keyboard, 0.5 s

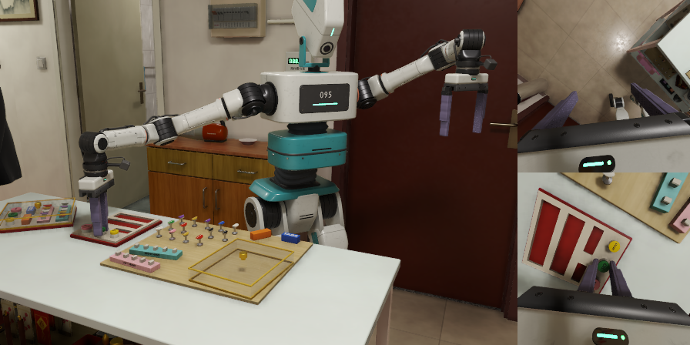R -462 507 1295, 0 100 0, -12 0 -99, 27. L 605 225 1389, 0 100 0, -90 0 -44, 128. Base. Camera 538, 0 25 97, 100 0 0

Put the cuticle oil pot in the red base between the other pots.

R> z15
